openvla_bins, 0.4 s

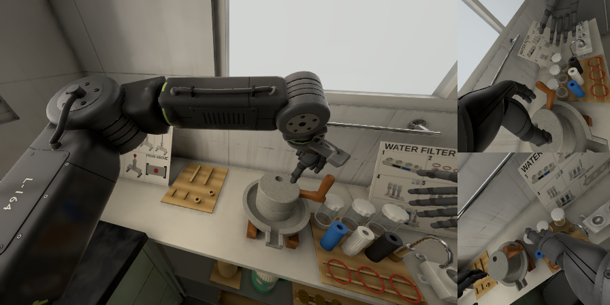R 353 74 287, -84 11 53, 53 38 76, 40, tips 58 73 72, 29 120 81, 5 132 82, -19 124 78, -41 102 71. L 182 49 363, -5 79 62, -86 28 -43, 65, tips 13 -1 105, 20 -78 105, 5 -78 105, -8 -34 55, -18 -33 50. Base. Camera 546, 0 -82 -58

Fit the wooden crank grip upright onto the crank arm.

done
